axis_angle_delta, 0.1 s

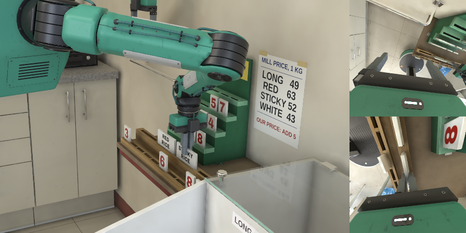R 491 -249 87, -1 -1 -100, 99 -17 0, 7. L 636 201 400, 0 0 -100, 0 -100 0, 110. Base. Camera -446 -1345 675, 60 74 -31, 78 -62 2

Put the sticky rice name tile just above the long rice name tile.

right position: 0.0 0.0 0.4; rotation: -0.48 -0.85 -0.22 0.1; gripper: 0.6
left position: 0.0 0.0 0.0
base: 0.0 0.0 0.0
